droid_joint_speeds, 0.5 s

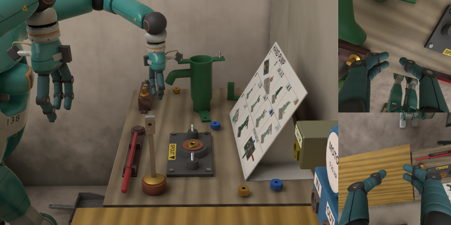R joints 111 90 -59 122 117 -102 -28, 379 -261 336, 1 1 -100, 0 100 1, 36, tips 0 -27 145, 12 26 146, -12 26 146. L joints 71 85 -55 110 -92 82 -23, 455 344 106, 0 1 -100, 40 -92 -1, 22, tips 0 19 145, 12 -20 146, -12 -20 146. Torso joints 426. Base. Camera 785 -1109 757, -18 88 -44, 98 18 -4

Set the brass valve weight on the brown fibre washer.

[0.00, 0.00, 0.00, 0.00, 0.00, 0.00, 0.00, 0.71, 0.000, 0.000, 0.000, 0.000, 0.000, 0.000, 0.000, 0.000, 0.000, -0.33, 0.61, 0.05, 0.18, 0.23, -0.35, -0.40, 0.83, 0.000, -0.002, -0.002, 0.000, 0.007, 0.000, 0.000, 0.005, -0.001, 0.000, 0.000, 0.000, 0.000]
